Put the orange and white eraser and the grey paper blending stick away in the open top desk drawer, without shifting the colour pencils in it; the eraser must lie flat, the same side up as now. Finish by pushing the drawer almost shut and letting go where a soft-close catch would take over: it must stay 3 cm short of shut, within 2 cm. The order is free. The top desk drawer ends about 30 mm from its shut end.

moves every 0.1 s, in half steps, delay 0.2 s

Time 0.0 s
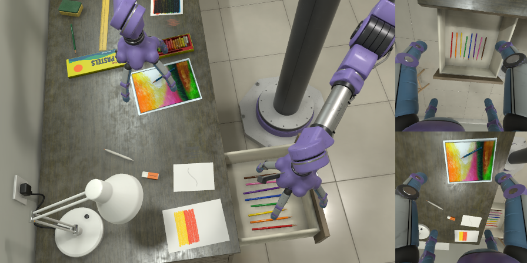C565 R446766425500600500585500447195t500390679i609500679m500609679r391500679 L561799337500600500415500553195t500610679i610500679m500390679r390500679

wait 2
R501502498499502497500
R503504497497504492500
R504506495497504488500
R507508494494506484500
R510510491492508479500
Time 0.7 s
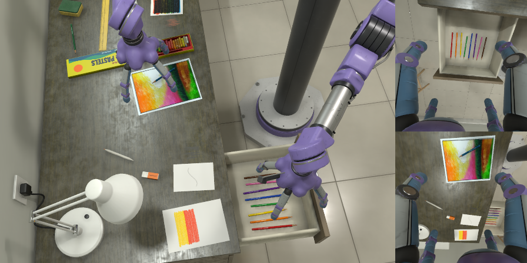C565 R446767425505600498583495445195t500390679i609500679m500609679r391500679 L561799337500600500415500553195t500610679i610500679m500390679r390500679

R509510489490510474500
R511510485489512469500
R512510481487514466500
R513508480485516465500
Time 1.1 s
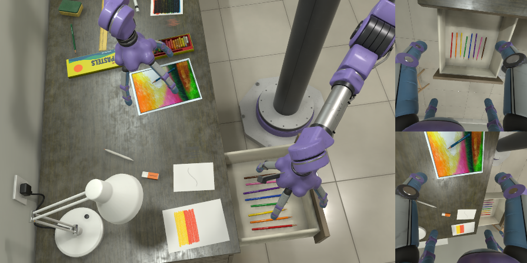C565 R449769422523597490576476440195t500390679i609500679m500609679r391500679 L561799337500600500415500553195t500610679i610500679m500390679r390500679

R510506476482516462500
R509504474479516458500
R506504472479518458500
R502502470476518459500
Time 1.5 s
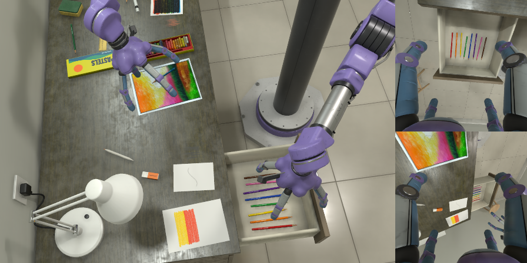C565 R452770417547585474558449437195t500390679i609500679m500609679r391500679 L561799337500600500415500553195t500610679i610500679m500390679r390500679

R498500469474520458500
R494498469474520458500
R489498471476520461500
R486500472475520463500
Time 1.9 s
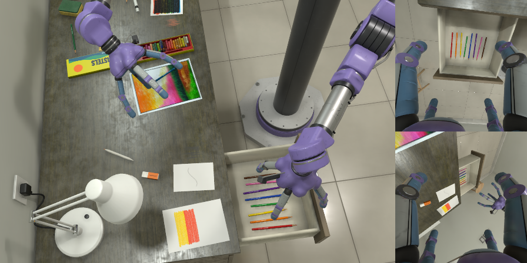C565 R453768410564561454530424442195t500390679i609500679m500609679r391500679 L561799337500600500415500553195t500610679i610500679m500390679r390500679

R482500477476522465500
R478502480478522466500
R477504483480520470500
R479504484481518472500
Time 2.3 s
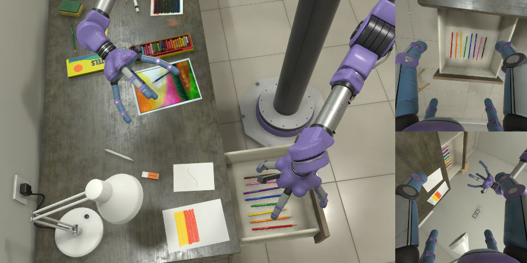C565 R449767404568534435501411454195t500390679i609500679m500609679r391500679 L561799337500600500415500553195t500610679i610500679m500390679r390500679

R479504489484516478500
R482506492486514481500
R485508494489512484500
R489506495490510487500
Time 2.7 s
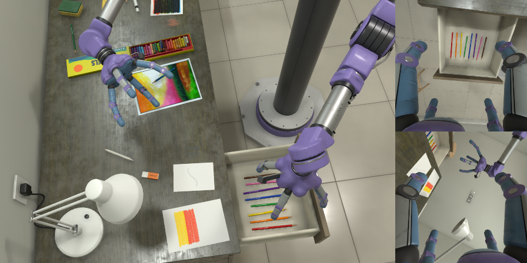C565 R445767401564514425480408466195t500390679i609500679m500609679r391500679 L561799337500600500415500553195t500610679i610500679m500390679r390500679

R491502496495506491500
R494502498497504497500
hold
hold
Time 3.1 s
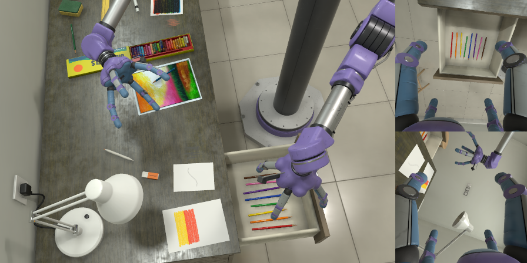C565 R443768400561506421473408472195t500390679i609500679m500609679r391500679 L561799337500600500415500553195t500610679i610500679m500390679r390500679

hold
R479518498502500505500t500511500i490500500m500490500r510500500 L517508501
R459538493502500512500t500512500i488500500m500488500r512500500 L536518503503500499500
R449552482500500515500t500511500i489500500m500489500r511500500 L548530505504500502500
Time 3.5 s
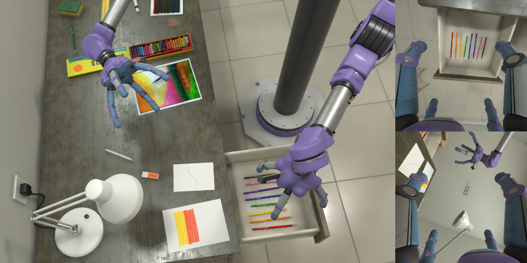C565 R442769400561506421473408472195t500391679i609500679m500609679r391500679 L561799337500600500416500553195t500610679i610500679m500390679r390500679

R449560471502500516500t500507499i490500499m500490499r510500499 L553534508502498505500
R458562462502500516500t500505500i489500500m500489500r511500500 L557540514501498507500
R470562454502500516500t500505500i489500500m500489500r511500500 L563542516502498510500
R487558444500500515500t500506500i488500500m500488500r512500500 L565544522502496512500
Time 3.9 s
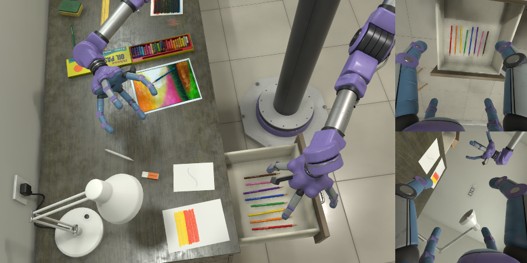C565 R430782396560514421485405471166t500406679i592500679m500592679r408500679 L573806338497600501415497553195t500610679i610500679m500390679r390500679

R502550435498500514500t500508500i489500500m500488500r511500500 L568546525499496513500
R520540430496498514500t500508500i489500500m500489500r511500500 L567548531497496516500
R534528427495498511500t500508500i488500500m500488500r512500500 L569548532498496519500
R543512436492498508500t500509500i488500500m500488500r512500500 L567548531500496520500
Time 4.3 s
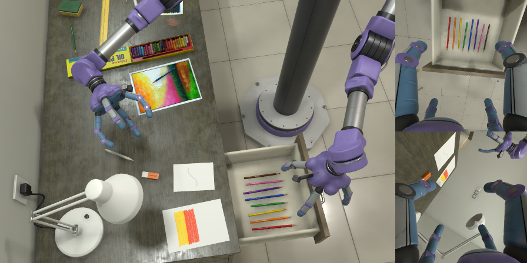C565 R430792385559518421493404473147t500413679i580500679m500579679r420500679 L585814343489599500415490551195t500610679i610500679m500390679r390500679

R546496448487498505500t500509500i488500500m500488500r512500500 L565550531499496522500
R547480466482498501500t500509500i488500500m500488500r512500500 L565552531501494522500
R548464479479498498500t500509500i488500500m500488500r512500500 L563554530503494523500
R544452499475500493500t500511500i488500500m500488500r512500500 L561556526503496523500
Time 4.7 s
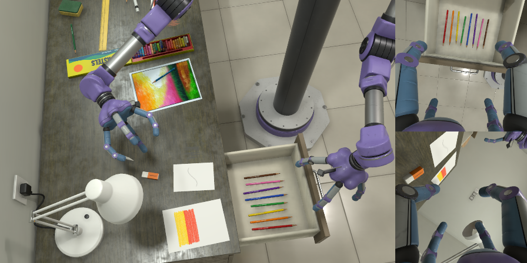C565 R440792371560513421498402483119t500425679i564500679m500564679r436500679 L600826350471596499416476548195t500610679i610500679m500390679r390500679

R539442515469500491500t500512500i488500500m500488500r512500500 L558562527502496520500
R531438529463500490500t500512500i488500500m500488500r513500500 L552564525503496519500
R522438534461502490500t500512500i487500500m500488500r513500500 L547568523503496519500
R517444540462504488500t500512500i487500500m500487500r513500500 L540568519504496517500
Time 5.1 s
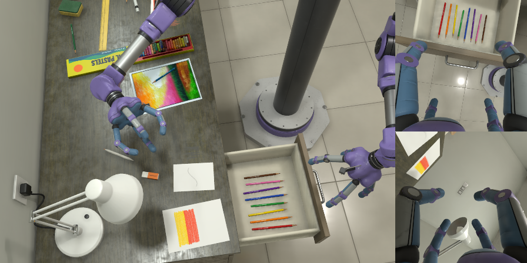C565 R448781372561497421495400500095t500437679i552500679m500552679r448500679 L611837355459591499419463545195t500610679i610500679m500390679r390500679

R512448542462504488500t500512500i487500500m500487500r513500500 L531564518503498512500
R508454543460504487500t500512500i487500500m500487500r513500500 L520558513502498505500
R504456541461504485500t500512500i492500500m500492500r507500500 L510552511
R504458541463506486500t500513500i494500500m500494500r506500500 L503544508500498500500
